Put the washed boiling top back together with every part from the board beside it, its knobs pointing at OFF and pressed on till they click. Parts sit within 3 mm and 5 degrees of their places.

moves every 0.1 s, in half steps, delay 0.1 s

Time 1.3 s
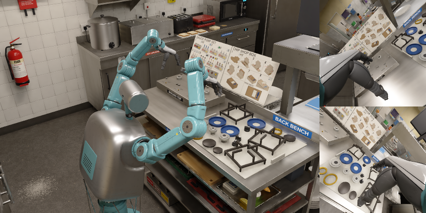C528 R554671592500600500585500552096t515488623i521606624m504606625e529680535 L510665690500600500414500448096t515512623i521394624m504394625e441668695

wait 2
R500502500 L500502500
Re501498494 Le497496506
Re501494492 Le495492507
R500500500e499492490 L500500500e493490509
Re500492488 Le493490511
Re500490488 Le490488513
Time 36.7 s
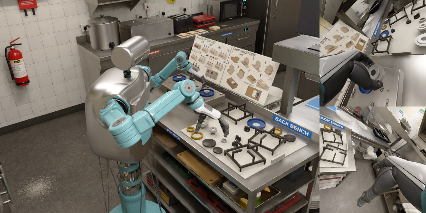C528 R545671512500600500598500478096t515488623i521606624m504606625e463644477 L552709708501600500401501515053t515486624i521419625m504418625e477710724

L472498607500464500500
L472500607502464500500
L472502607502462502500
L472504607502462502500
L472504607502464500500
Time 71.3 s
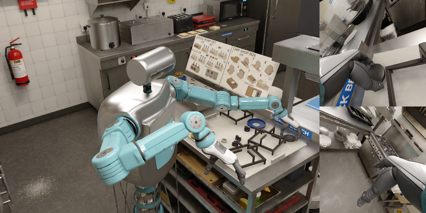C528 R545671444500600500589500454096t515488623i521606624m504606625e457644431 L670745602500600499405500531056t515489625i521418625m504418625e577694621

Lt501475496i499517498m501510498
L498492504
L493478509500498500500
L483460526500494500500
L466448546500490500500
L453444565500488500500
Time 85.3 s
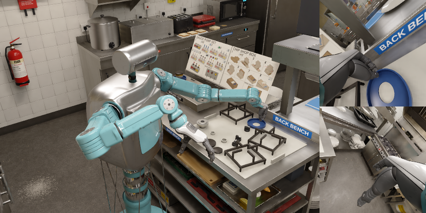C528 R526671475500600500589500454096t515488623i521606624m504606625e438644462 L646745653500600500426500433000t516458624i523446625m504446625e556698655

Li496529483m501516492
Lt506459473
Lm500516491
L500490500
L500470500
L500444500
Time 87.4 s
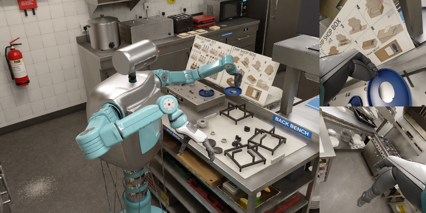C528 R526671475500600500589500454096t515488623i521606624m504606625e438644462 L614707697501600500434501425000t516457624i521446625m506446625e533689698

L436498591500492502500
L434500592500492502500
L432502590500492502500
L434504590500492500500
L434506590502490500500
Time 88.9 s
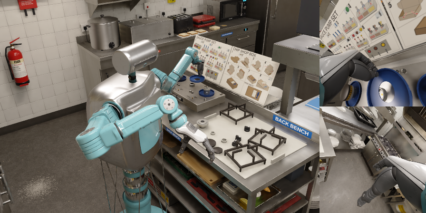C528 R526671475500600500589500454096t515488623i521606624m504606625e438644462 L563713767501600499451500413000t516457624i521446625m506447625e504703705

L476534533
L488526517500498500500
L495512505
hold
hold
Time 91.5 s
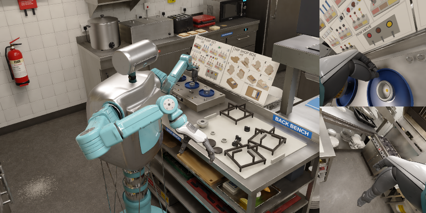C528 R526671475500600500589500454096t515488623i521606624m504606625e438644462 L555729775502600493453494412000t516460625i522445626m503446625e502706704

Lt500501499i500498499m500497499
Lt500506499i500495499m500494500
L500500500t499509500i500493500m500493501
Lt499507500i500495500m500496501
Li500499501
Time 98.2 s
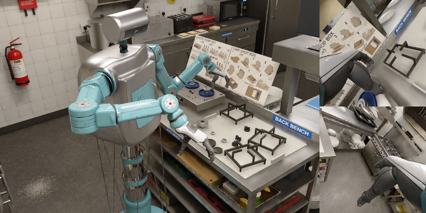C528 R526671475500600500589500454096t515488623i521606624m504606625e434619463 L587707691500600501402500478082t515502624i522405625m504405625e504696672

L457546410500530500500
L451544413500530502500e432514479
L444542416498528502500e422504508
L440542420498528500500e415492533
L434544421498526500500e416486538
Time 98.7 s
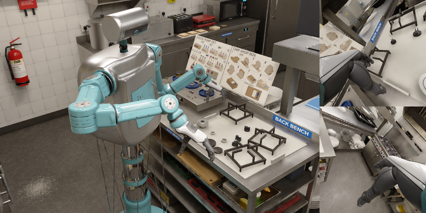C528 R526671475500600500589500454096t515488623i521606624m504606625e434619463 L576719667500600501400500505082t515502624i522405625m504405625e487700667

L431542425498524500500e423480532
L434538433498522502500e435476534
L441534442500520502500e446478525
L453528458500514500500e458486511
L467522472498510500500e472490511
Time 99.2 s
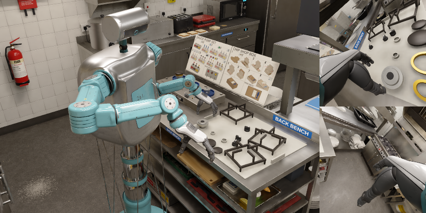C528 R526671475500600500589500454096t515488623i521606624m504606625e434619463 L557730647500600501404500528082t515502624i522405625m504405625e466695675

L484514486e489492511
hold
hold
L500500500
hold
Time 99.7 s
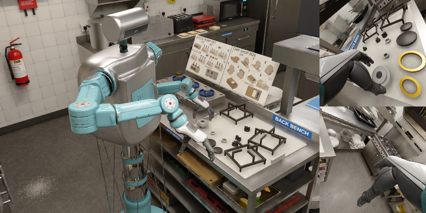C528 R526671475500600500589500454096t515488623i521606624m504606625e434619463 L554732645500600500405500531082t515502624i522405625m504405625e464694676

L500506500
L500516498
L500526498
L502530498
L502528500t500495500i500505500m500505500
L500520500t500489500i500510500m500511500e499496508
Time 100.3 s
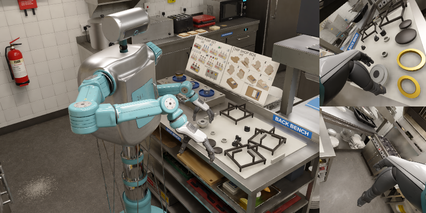C528 R526671475500600500589500454096t515488623i521606624m504606625e434619463 L554737644500600500405500531082t515502624i522405625m504405625e464694675

L500512500t500488500i500512500m500512500e500494512
Lt500498500i500501500m500501500
Lt500491500i499504500m500500499
Lt501481499i499510500m500503499
Lt501477498i499514499m500507499
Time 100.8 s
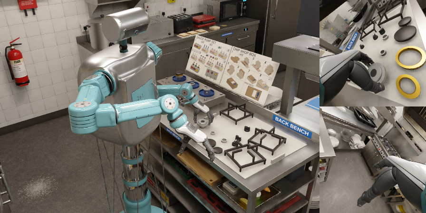C528 R526671475500600500589500454096t515488623i521606624m504606625e434619463 L554740644500600500405500531067t515494624i521412625m504412625e464694677

hold
Lt501475497i500518498m500510499
L500500500i500518499
L500484500
L500464502
L507444521500496498500
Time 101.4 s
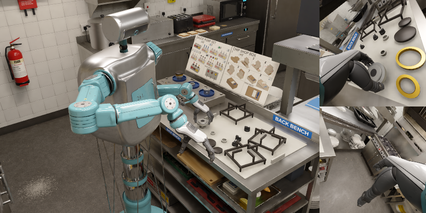C528 R526671475500600500589500454096t515488623i521606624m504606625e434619463 L554738644500600500405500531064t515493624i522413625m504413625e464694677

L516434544502488500500
L524436568500480500500
L529444586500474500500
L528454598500470500500
L527458604500470500500
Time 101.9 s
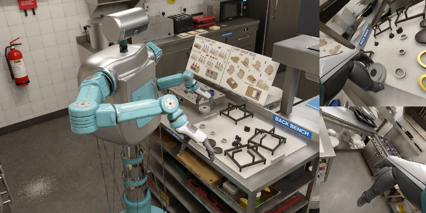C528 R526671475500600500589500454096t515488623i521606624m504606625e434619463 L560721663500600500401500512064t515493624i522413625m504413625e469691684

L522462608502470500500
L518466607502468500500
L514470609502468500500
L510470610500468500500
L504472611500466498500
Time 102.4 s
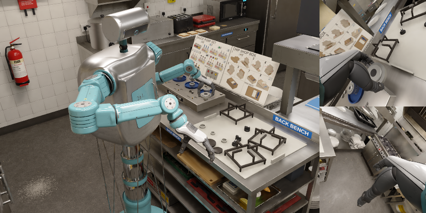C528 R526671475500600500589500454096t515488623i521606624m504606625e434619463 L564713689499600500401499487064t515493624i522413625m504413625e472688689

L500476611502466498500
L496480612502466500500
L492480612502468500500
L486484611502468500500
L482486611502466500500
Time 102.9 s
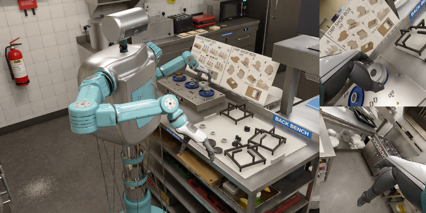C528 R526671475500600500589500454096t515488623i521606624m504606625e434619463 L563708718500600500409500458064t515493624i522413625m504413625e475685694

L475492612502466500500
L471496611502466500500
L468504609502468500500
L466510605502468500500
L466522594502472500500
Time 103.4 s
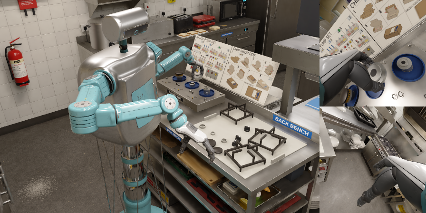C528 R526671475500600500589500454096t515488623i521606624m504606625e434619463 L556707748500600500426500432064t515493624i522413625m504413625e477681698

L467532580502476500500
L477540553502484500500
L488540529502492500500
L495526509
hold
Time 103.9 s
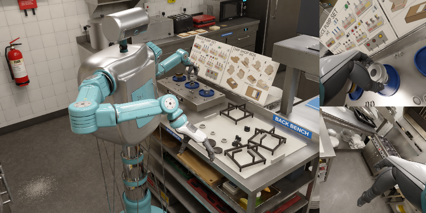C528 R526671475500600500589500454096t515488623i521606624m504606625e434619463 L550716763500600500438500422064t515493624i522413625m504413625e480680699

L500500498
hold
hold
L502502498
L502508496
L502518496
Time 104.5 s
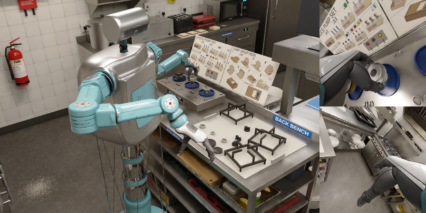C528 R526671475500600500589500454096t515488623i521606624m504606625e434619463 L550717763500600501438500422064t515493624i522413625m504413625e480680699

L500524498
L500524500
L500522500
L500516500
L500512500t501481499i499513500m501507500
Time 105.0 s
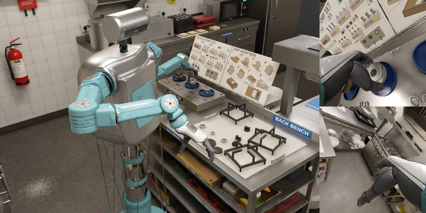C528 R526671475500600500589500454096t515488623i521606624m504606625e434619463 L551723763500600500438500422064t515493624i522413625m504413625e480682698

L500504500t500494500i500504500m500502500
Lt500501500i500499500m500499500
L500500500t500501500i500499500
Lt500501500i500498500m500498500
Lt500502500i500498500m500498500
Lt500506500i500495500m500495500
hold
Lt500503500
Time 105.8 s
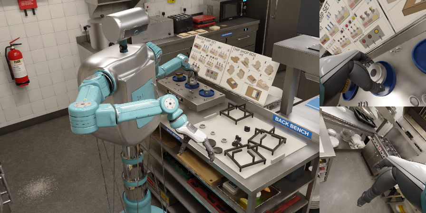C528 R526671475500600500589500454096t515488623i521606624m504606625e434619463 L551724763500600501438500422073t515497624i522409625m504409625e480682697

L500498500
L500486500
L500470500t501501500i499499500m500498500
L508456487500504500500i499498500
L518448468500508500500
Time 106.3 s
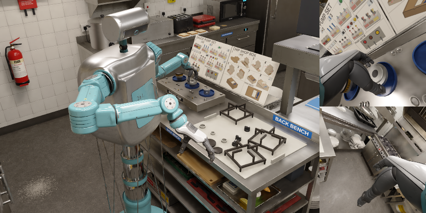C528 R526671475500600500589500454096t515488623i521606624m504606625e434619463 L551721763500600501438500422079t515501624i521406625m504406625e480681698

L534458442500516500500
L545476419498524500500
L549492405498530500500
L545500403498532500500
L541504400498532500500
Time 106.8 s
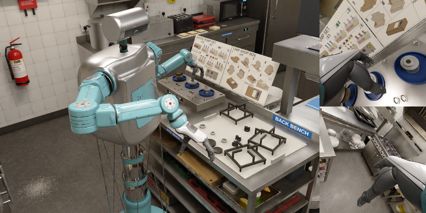C528 R526671475500600500589500454096t515488623i521606624m504606625e434619463 L559712746500600501426500433082t515501624i521404625m504405625e480682697

L537508398498530500500
L533512397500532500500
L529514397500532500500
L524514394498532500500
L518516393498534500500
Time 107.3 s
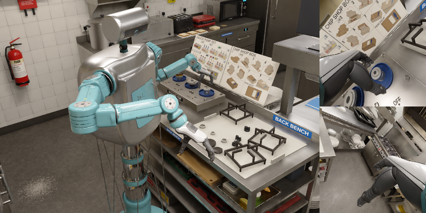C528 R526671475500600500589500454096t515488623i521606624m504606625e434619463 L569714719500600501410500457082t515501624i521404625m504405625e479686693

L512518395498534500500e491508491
L506520394498534500500
L500520393498534500500
L496520395498534500500
L489522396500534500500
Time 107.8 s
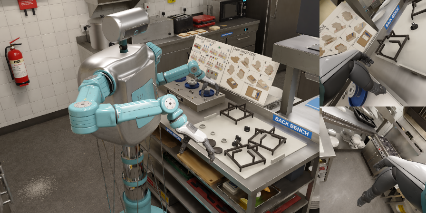C528 R526671475500600500589500454096t515488623i521606624m504606625e434619463 L572719691500600500401500487082t515501624i521404625m504405625e478689689

L483524395500532500500
L477524396498532500500
L471524397498532502500
L466524401498534502500
L462524402498532500500
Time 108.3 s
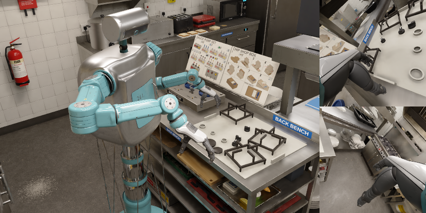C528 R526671475500600500589500454096t515488623i521606624m504606625e434619463 L567725663500600500401500517082t515501624i521404625m504405625e475691685

L458526404500532500500
L454526405500530500500
L450526407498530500500
L447526410498530500500
L448526419500528500500
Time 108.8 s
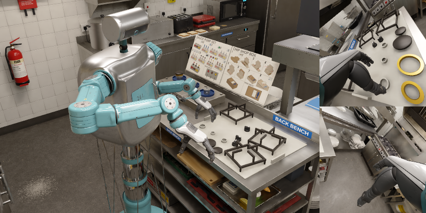C528 R526671475500600500589500454096t515488623i521606624m504606625e434619463 L555732638500600500410500544082t515501624i521404625m504405625e470693681

L451526429500524502500
L461522445498518502500
L473520462498512502500
L484514480500506500500
L493506493500502500500
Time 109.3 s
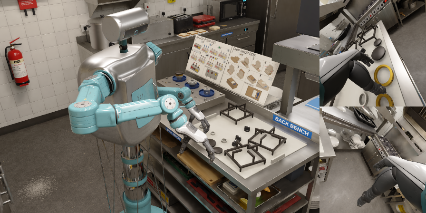C528 R526671475500600500589500454096t515488623i521606624m504606625e434619463 L544738621499600500421500561082t515501624i521404625m504405625e467694677

hold
hold
L502510500
L500520498
L500526498
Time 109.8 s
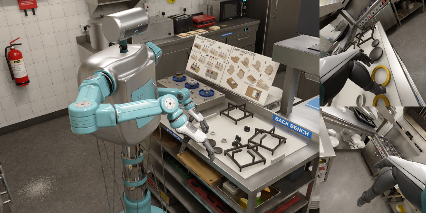C528 R526671475500600500589500454096t515488623i521606624m504606625e434619463 L543740620499600500421500561082t515501624i521404625m504405625e466694677

L500524500500500498500t500497500i500502500m500503500
L500520500t500492500i500508500m500509500e493502493
L498514500t500488500i500512500m500512500e495502493
L500508500t500489500i500511500m500506500e499500496
Lt500501500i500504500m500501500e500500498
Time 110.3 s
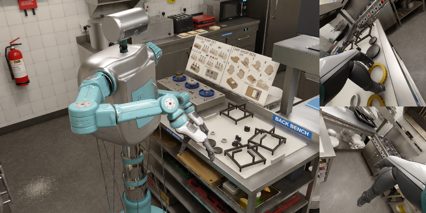C528 R526671475500600500589500454096t515488623i521606624m504606625e434619463 L543745620500600500421500561066t515494624i521413625m504414625e465695675

Lt500492500i500504500m501503500
Lt501482500i500510500m501506500
Lt501474498i500515499m500508499
L500500500m500508499
Lt501475497i499516499m500509499
L502492502
L503476506500498500500t502475497
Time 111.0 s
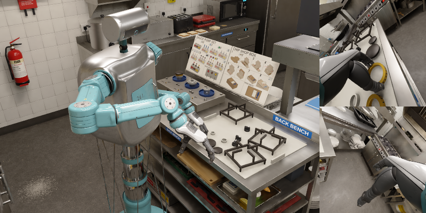C528 R526671475500600500589500454096t515488623i521606624m504606625e434619463 L543745620500600500421500561063t515493625i521414625m504414625e465695675

L509458521500492500500
L517446542500484500500
L524442566500478500500
L530446582500472500500
L532452593500466500500
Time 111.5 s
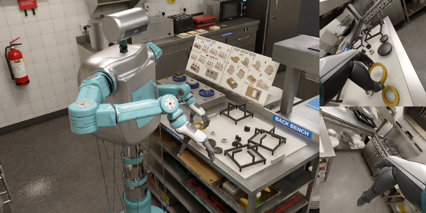C528 R526671475500600500589500454096t515488623i521606624m504606625e434619463 L547733631500600500414500551063t516492625i521414625m504414625e465693679

L530458599500464500500
L527464602500464500500
L527466602502464500500e497492510
L525468604502464500500
L521472606502462500500
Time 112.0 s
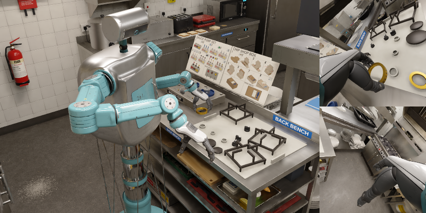C528 R526671475500600500589500454096t515488623i521606624m504606625e434619463 L555723657500600500402500520063t516492625i521414625m504414625e464690684

L516474607502462500500
L514474607500462500500
L512476608500462500500
L510478608502462498500
L506480608502462498500
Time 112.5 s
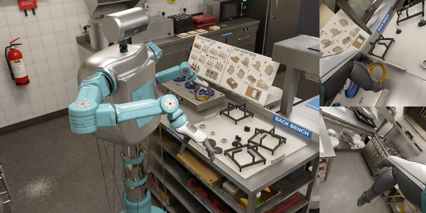C528 R526671475500600500589500454096t515488623i521606624m504606625e434619463 L559716686500600499401500486063t516492625i521414625m504414625e465688687

L504482609502462500500
L502482609502462500500
L498484609502462500500
L494486610502462500500
L490488612502460500500
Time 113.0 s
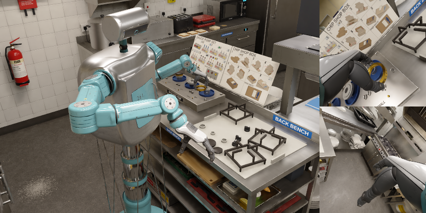C528 R526671475500600500589500454096t515488623i521606624m504606625e434619463 L559712714500600500412500453063t516492625i521414625m504414625e469686691

L488490609502460500500
L484494609500462500500
L482498609502462500500
L480500608502462500500t500476497
L479506602502464500500
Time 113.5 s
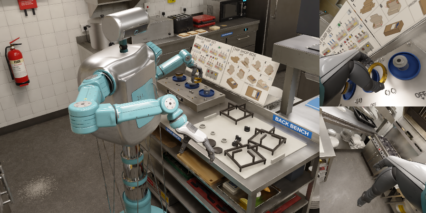C528 R526671475500600500589500454096t515488623i521606624m504606625e434619463 L555711744500600500434500425063t516492625i521414625m504414625e475683695

L478514592502468500500
L481522572502476500500
L488526547502486500500
L493524523502492500500
hold
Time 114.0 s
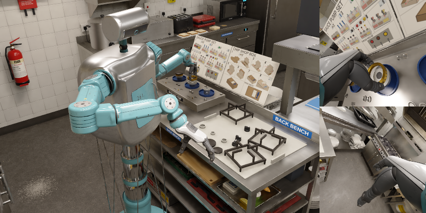C528 R526671475500600500589500454096t515488623i521606624m504606625e434619463 L550716763500600500452500412063t515492624i521414625m504414625e481681699

hold
hold
L500504498
L501508496
L501514496
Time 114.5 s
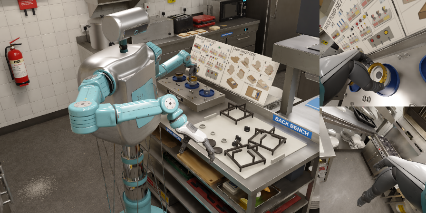C528 R526671475500600500589500454096t515488623i521606624m504606625e434619463 L550717763500600500453500412063t515492624i521414625m504414625e481681698

L500516498
L500514500
L500510500t501482499i500512500m501507499
Lt500494500i500504500m500502500
Lt500501500i500499500m500499500
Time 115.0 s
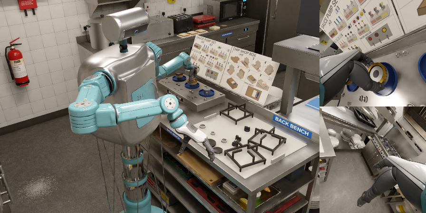C528 R526671475500600500589500454096t515488623i521606624m504606625e434619463 L550720763500600500453500412064t515493625i521414626m504414625e482682697

Lt500501500i500499500m500499500
Lt500501500i500498500m500498500
Lt500502500i500498500m500498500
Lt500505500i500494500m500494500
L500498500t500505500i500495500
hold
L500498500
L500486500
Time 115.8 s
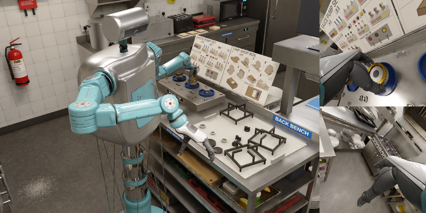C528 R526671475500600500589500454096t515488623i521606624m504606625e434619463 L550720762500600500453500412078t515500625i521406626m503407625e482682697

L502468496t500499500i500501500m501502500
L513454477500508500500t500493500i500506500m501507500
L526452453500516500500t500495500i500501500m500502500
L540464427500524500500t500492500i500505500m500502499e492502499
L546482407500530498500t500498500i500503500m500503500
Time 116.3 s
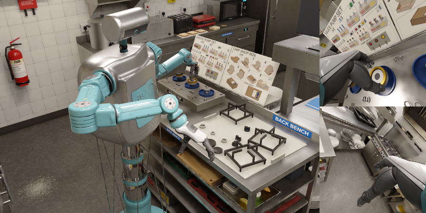C528 R526671475500600500589500454096t515488623i521606624m504606625e434619463 L553712758500600501448500415070t515496625i521410626m504411625e481681698

L546498397500534500500t500496500i500504500m500505500
L544504395498536500500t500497500i500504500m500505500
L538510394498538500500t500498500i500501500m500501500
L530514391498538500500t500489500i500507500m500504500
L522518390498538500500t500501500i500500499m500501500
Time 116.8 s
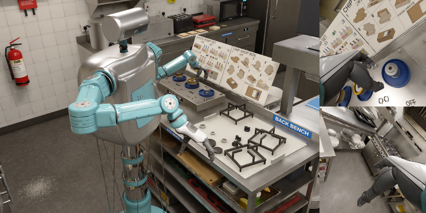C528 R526671475500600500589500454096t515488623i521606624m504606625e434619463 L565711728500600501422501437060t515490625i521415626m504415625e479685694

L516520389498540500500t500492500i500506500m500504500
L508522390500540500500t500504500i500499500m500499500
L500524391500538500500m500499500
L492526392498538500500e473504488
L486528391498540500500
